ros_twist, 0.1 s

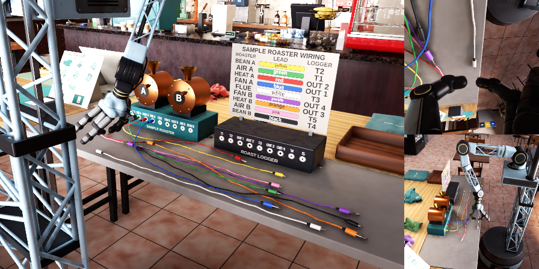R 347 254 90, -10 42 -90, -99 -2 10, 17, tips 0 -21 158, 30 123 158, 0 19 160, -30 124 157. Base. Camera -430 -820 586, 73 58 -36, 62 -78 3

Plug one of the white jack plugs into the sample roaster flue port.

twist: {linear: {x: -0.052, y: -0.009, z: -0.008}, angular: {x: 0.01, y: -0.06, z: 0.17}}
gripper: {position: 0.016}
thumb: {thumb_x: 0.000, thumb_y: 0.000, thumb_z: 0.000}
index: {index_x: 0.000, index_y: 0.000, index_z: 0.000}
middle: {middle_x: 0.000, middle_y: 0.000, middle_z: 0.000}
ring: {ring_x: 0.000, ring_y: 0.000, ring_z: 0.000}
cmd_vel: {linear: {x: 0.000, y: 0.000}, angular: {z: 0.00}}
